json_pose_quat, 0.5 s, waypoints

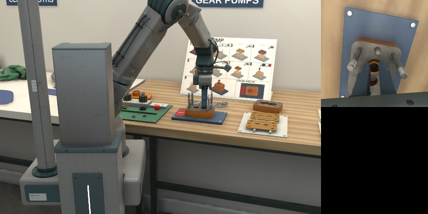R 329 -356 55, 0 -1 -100, -100 4 -1, 13. Camera -1068 -212 492, 95 2 -31, 2 -100 -1
{"arm": {"position": [0.329, -0.356, 0.055], "rotation": [0.001, 0.691, -0.723, 0.005], "gripper": 0.013}}

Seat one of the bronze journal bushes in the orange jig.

{"arm": {"position": [0.329, -0.356, 0.035], "rotation": [0.000, 0.691, -0.723, 0.004]}}
